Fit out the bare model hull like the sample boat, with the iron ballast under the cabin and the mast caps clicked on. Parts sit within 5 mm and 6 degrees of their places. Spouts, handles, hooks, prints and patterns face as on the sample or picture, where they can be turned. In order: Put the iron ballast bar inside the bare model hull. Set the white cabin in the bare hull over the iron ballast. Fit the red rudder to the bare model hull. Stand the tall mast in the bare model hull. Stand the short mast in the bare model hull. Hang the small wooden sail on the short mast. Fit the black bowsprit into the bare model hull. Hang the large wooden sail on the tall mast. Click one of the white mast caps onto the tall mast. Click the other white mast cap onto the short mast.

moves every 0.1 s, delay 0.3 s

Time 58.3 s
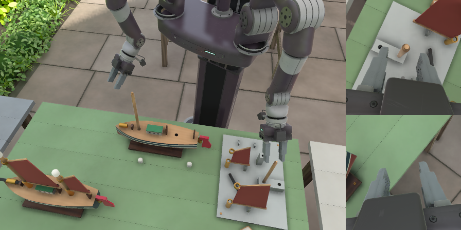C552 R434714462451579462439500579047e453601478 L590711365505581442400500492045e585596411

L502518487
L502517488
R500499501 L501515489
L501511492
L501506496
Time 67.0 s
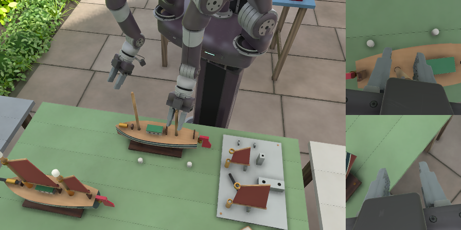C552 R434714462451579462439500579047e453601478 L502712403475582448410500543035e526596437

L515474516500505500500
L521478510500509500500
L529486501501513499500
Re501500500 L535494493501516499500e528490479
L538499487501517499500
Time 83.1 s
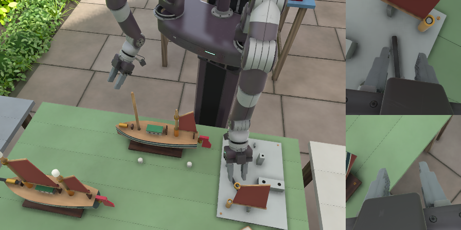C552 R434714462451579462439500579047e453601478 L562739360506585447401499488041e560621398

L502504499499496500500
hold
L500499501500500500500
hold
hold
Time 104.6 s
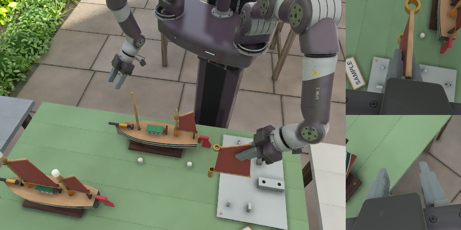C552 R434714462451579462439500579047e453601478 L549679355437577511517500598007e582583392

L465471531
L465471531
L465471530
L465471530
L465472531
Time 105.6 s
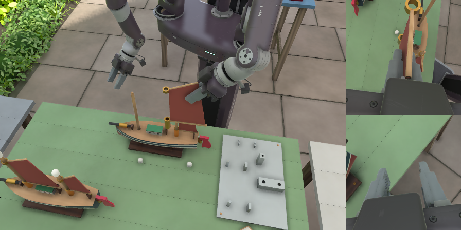C552 R434714462451579462439500579047e453601478 L511649387437577511518500598007e564556425

L464474530
L465476530
L467481529
L475490523
L483498516
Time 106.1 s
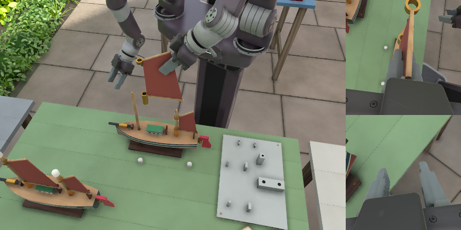C552 R434714462451579462439500579047e453601478 L491635403437577511518500598007e562550440

L492500508
hold
L501499500
hold
hold
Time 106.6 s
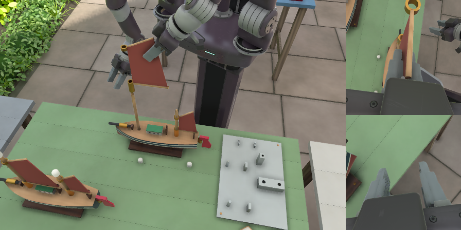C552 R434714462451579462439500579047e453601478 L481632412437577511518500598007e561550445

hold
L502499500
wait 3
L502501501
L502503500
L501504500500500501500
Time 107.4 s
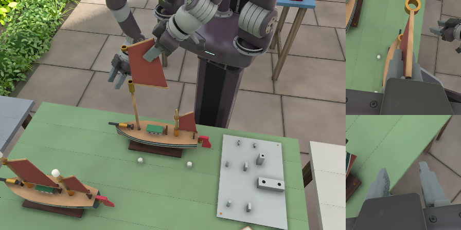C552 R434714462451579462439500579047e453601478 L481633412437577511518500598007e560550444

L501504500
L502505501
L502505501
L501504501
L501504501
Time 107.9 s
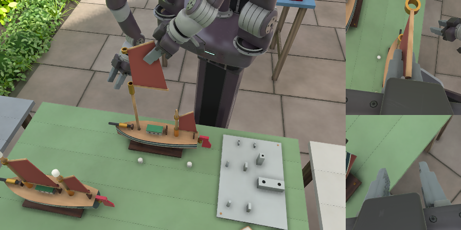C552 R434714462451579462439500579047e453601478 L481635412436576511518500598007e560550443

L501504501
L502503501
hold
hold
L501506501
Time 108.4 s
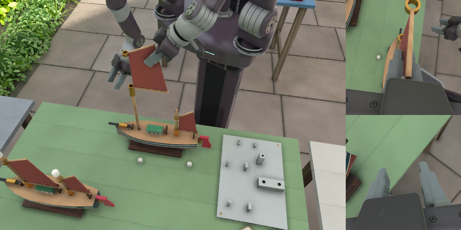C552 R434714462451579462439500579047e453601478 L481638412436576512518500598007e558551442

L501513501
L502518501
L502521501
L502525501
L502527501
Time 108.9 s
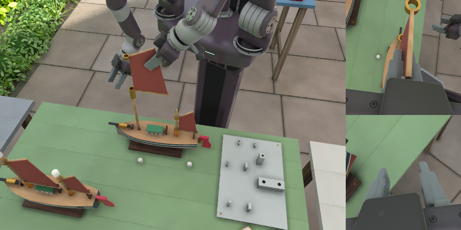C552 R434714462451579462439500579047e453601478 L481642412436576512518500598007e557552441

L502530501
L502531501
L501532501
L501532501
L502531501
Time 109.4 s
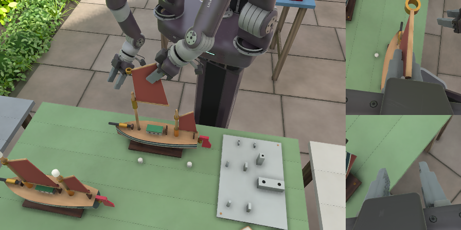C552 R434714462451579462439500579047e453601478 L482658412437576512518500598007e550557434

L502530501
L502526501
L502520501
L502510501
hold
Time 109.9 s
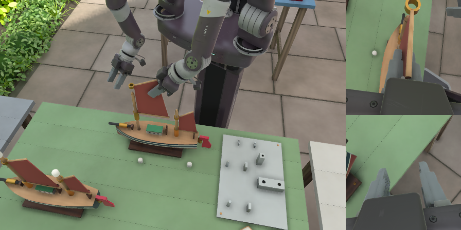C552 R434714462451579462439500579047e453601478 L482675412437576512518500598007e542568426

hold
hold
hold
L500499500
hold
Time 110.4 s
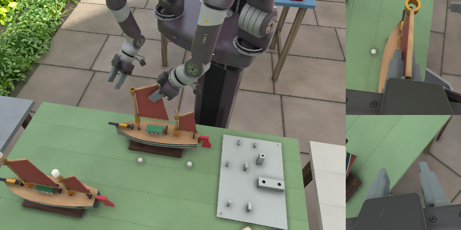C552 R434714462451579462439500579047e453601478 L482680412437577512518500598007e539572424

L501501501
L501503501
L501504501
L501505501
L501505501
L501504500
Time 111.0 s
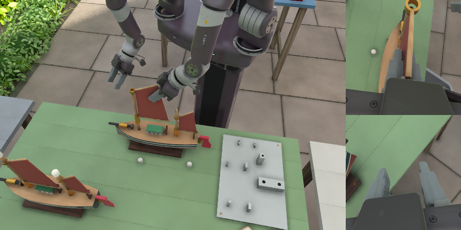C552 R434714462451579462439500579047e453601478 L482680412437577512518500598007e539572424

L501504500
L501505501
L502505501
L502504501
L501504500
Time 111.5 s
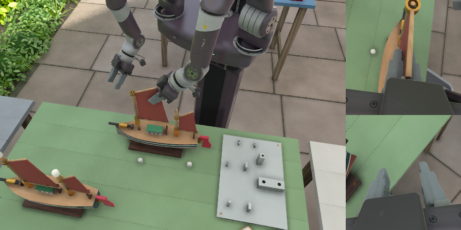C552 R434714462451579462439500579047e453601478 L482683412437577512518500598007e538575423

L501505500
L501505501
L501505501
L501505501
L501504500
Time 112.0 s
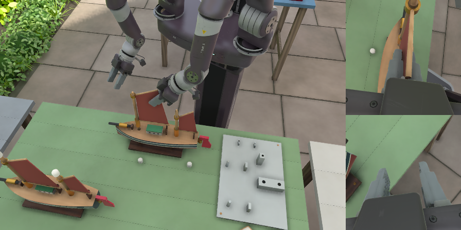C552 R434714462451579462439500579047e453601478 L482687412437577512518500598007e536577422

L501504500
L501505501
L502505501
L502504501
L501504500
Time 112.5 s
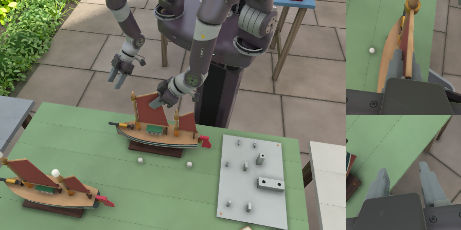C552 R434714462451579462439500579047e453601478 L482690412437577512518500598007e535580420

L500504500500500500522
L501502501
hold
hold
hold
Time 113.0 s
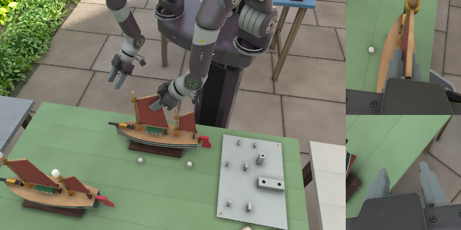C552 R434714462451579462439500579047e453601478 L482693412437577512518500598007e534582419

hold
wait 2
L506493499
L513485498
L519478497
L522475496500500500521
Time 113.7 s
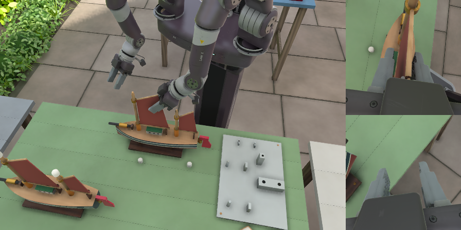C552 R434714462451579462439500579047e453601478 L482693412437577512518500598029e534582419

L523474492500501500500
L522478486500502500500
L516493477500503499500
L509510469500504499500
L502527467500505500500
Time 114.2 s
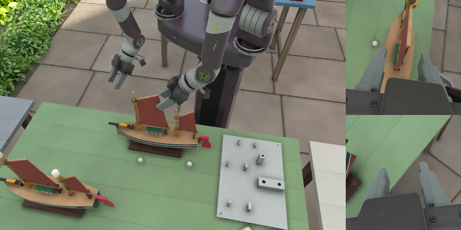C552 R434714462451579462439500579047e453601478 L491682410437576512518500598050e544572421

L497539469500505500500
L493544473499505500500
L490547477499505500500
L488548483499505500500
L485549486499504500500
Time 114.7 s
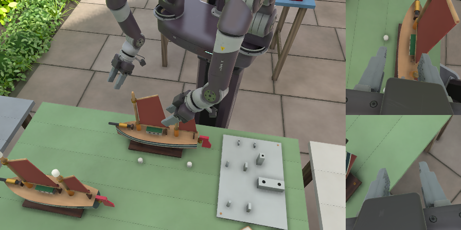C552 R434714462451579462439500579047e453601478 L495690394438577517526499597050e544581406

L482549490499504500500
L480549493499505500500
L478549497499505500500
L475547501498504500500
L473543505498504500500
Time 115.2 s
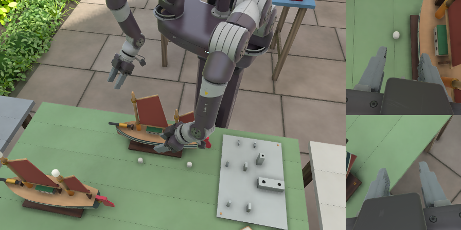C552 R434714462451579462439500579047e453601478 L487717385440577524536499593050e536608394

L473539509499504501500
L479529510499503501500
L486518508
L492508504499500500500
hold
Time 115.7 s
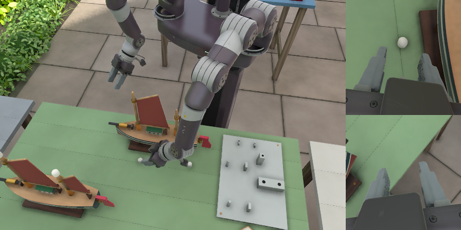C552 R434714462451579462439500579047e453601478 L474742386443577529545499589050e527636395

hold
hold
hold
L497504502
L494508504
L492511506
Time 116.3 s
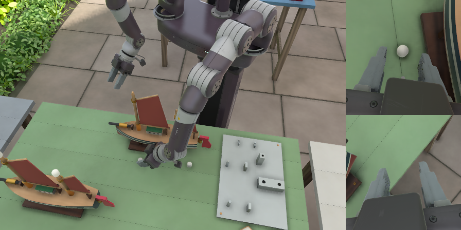C552 R434714462451579462439500579047e453601478 L470747388444577529546500589050e525642398

L491512506
L492512506
L493509504500500501500
L496504503
hold
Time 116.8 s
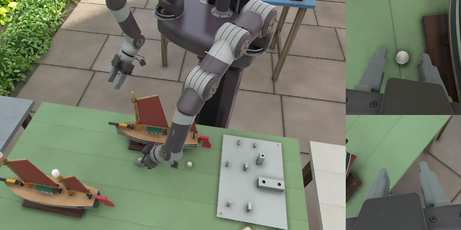C552 R434714462451579462439500579047e453601478 L466752389444577529546500589050e523648400

hold
L502500501500500500460
L501500501500500500460
L501499500500500500462
hold
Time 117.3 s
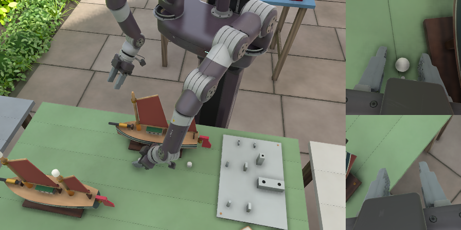C552 R434714462451579462439500579047e453601478 L464754391443577529546500589050e523652402

hold
L501499501
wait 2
L501491500
L500481500500499500500
L499468500500496500500
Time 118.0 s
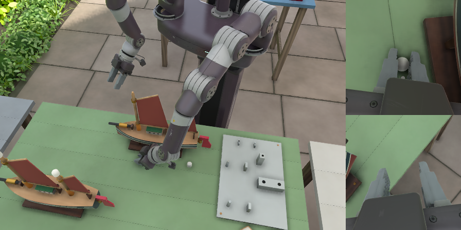C552 R434714462451579462439500579047e453601478 L464754391443577529546500589020e523652402

L498458501500493500500
L497452502500491500500
L496449502500490500500
L496449503501489500500
L497449503501489500500
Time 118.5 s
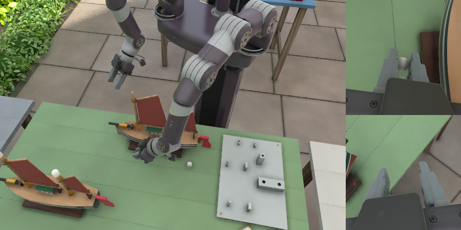C552 R434714462451579462439500579047e453601478 L463739390441577524538501592020e521637401

L497449503501490500500
L496448503500490500500
L497449504500489500500
L497449505501489500500
L497450507501490500500
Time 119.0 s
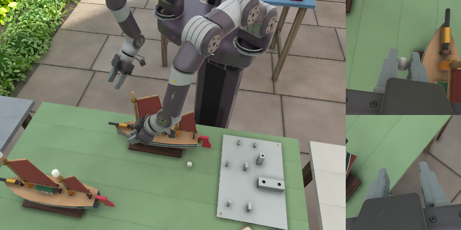C552 R434714462451579462439500579047e453601478 L461712391437577512519500598020e521609406

L498450507500490500500
L498451508500489500500
L499451510500489500500
L500452514500489500500
L501456518500490500500
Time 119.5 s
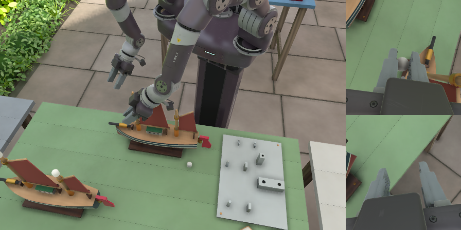C552 R434714462451579462439500579047e453601478 L459685394436577498498501600020e525584417

L503467523500490500500
L505481527500491500500
L507499529500492501500
L508513527500492501500
L507518520501493500500
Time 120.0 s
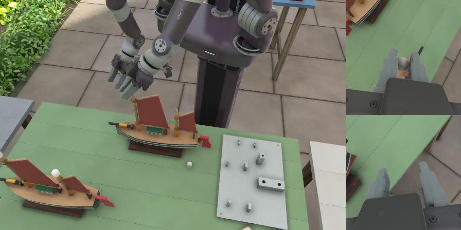C552 R434714462451579462439500579047e453601478 L460664404438577485478501598020e534567433

L507518513501495499500
L505512506
hold
hold
L501500501
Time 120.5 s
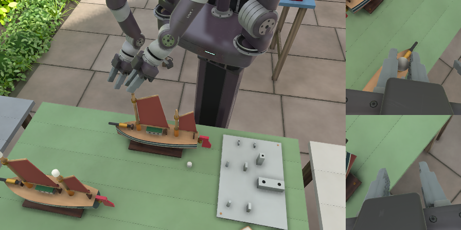C552 R434714462451579462439500579047e453601478 L462670414440577478467501594020e543576444

hold
hold
hold
hold
hold
L502502500
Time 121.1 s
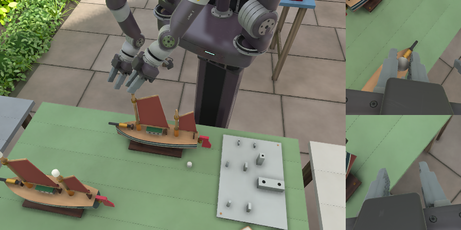C552 R434714462451579462439500579047e453601478 L462671415440577478467501594020e543577445

L502504501
L501504501
L501504500
L501504500
hold
hold
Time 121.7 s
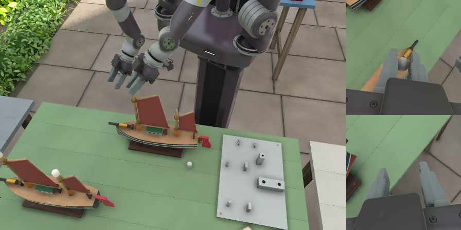C552 R434714462451579462439500579047e453601478 L463673415440577479467500594020e543579445

hold
hold
L502501501
L502503501
L501504500
L501505500501500500500
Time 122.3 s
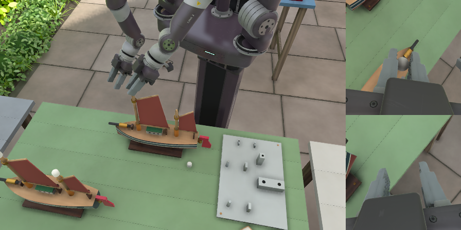C552 R434714462451579462439500579047e453601478 L462674415440577478467501594020e543580445

L502507501
L502509501
L502509500
hold
hold
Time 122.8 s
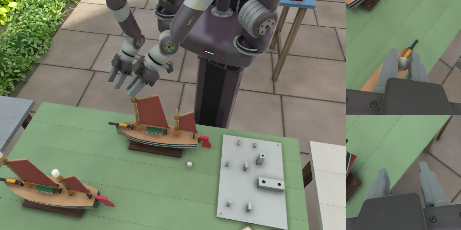C552 R434714463451579462439500579047e453601478 L462675415439577479467500594020e543581444

L503505501
L502502501
L501499500500500499514
L500498500
hold
hold
